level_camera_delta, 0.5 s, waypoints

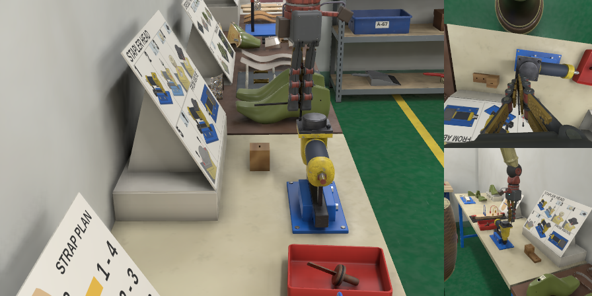R 138 364 1096, -2 100 0, 12 0 -99, 3. Base. Camera 1355, -1 39 92, 100 3 0

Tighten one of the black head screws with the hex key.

R504501505498641499497 B500500500
